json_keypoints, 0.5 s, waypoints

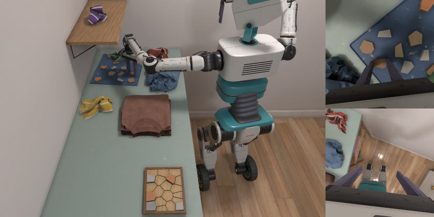R 371 -30 374, 0 0 -100, 0 -100 0, 128. L 439 617 22, 0 0 -100, 71 70 0, 48. Base. Camera -1098 760 1060, 72 -17 -67, -23 -97 0
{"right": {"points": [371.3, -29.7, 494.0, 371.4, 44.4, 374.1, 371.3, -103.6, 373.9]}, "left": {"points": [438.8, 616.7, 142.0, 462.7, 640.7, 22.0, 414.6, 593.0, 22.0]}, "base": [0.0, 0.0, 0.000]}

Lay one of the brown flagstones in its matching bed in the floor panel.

{"left": {"points": [436.6, 615.8, 162.2, 460.7, 631.9, 42.2, 412.5, 600.0, 42.2]}}
